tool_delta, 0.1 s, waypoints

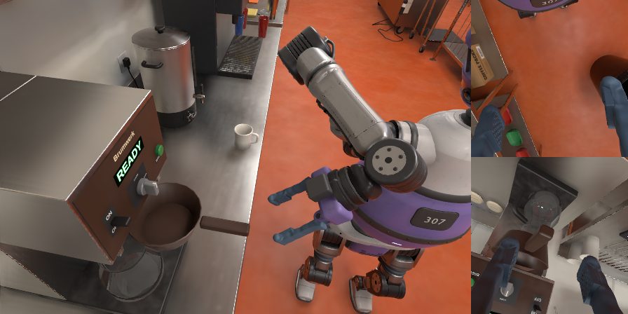R 96 429 270, -69 72 4, 4 9 -100, 63. L 552 330 300, 0 100 0, 98 0 -18, 100. Camera 831, 2 71 71, 100 -3 0

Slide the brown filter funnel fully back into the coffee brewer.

R494502526506493514500 L500500500
